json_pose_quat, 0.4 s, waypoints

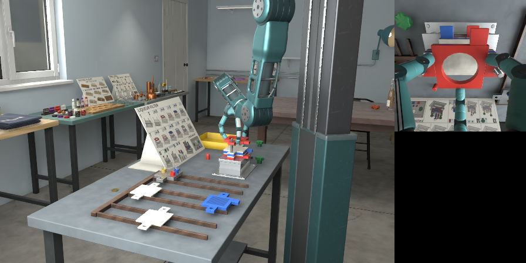R 78 -343 947, 0 0 -100, 90 43 0, 83, tips 0 -55 152, 47 27 152, -34 20 152. Base. Camera 555 1123 1316, -21 -95 -22, -98 21 1
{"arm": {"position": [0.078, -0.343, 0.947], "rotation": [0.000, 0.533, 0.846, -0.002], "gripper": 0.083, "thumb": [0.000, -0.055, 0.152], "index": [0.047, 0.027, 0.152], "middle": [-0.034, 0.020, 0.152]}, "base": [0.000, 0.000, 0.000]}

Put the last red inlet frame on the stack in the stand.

{"arm": {"position": [0.078, -0.343, 0.917], "gripper": 0.068, "thumb": [-0.001, -0.031, 0.148], "index": [0.011, 0.017, 0.144], "middle": [0.000, 0.003, 0.137]}}
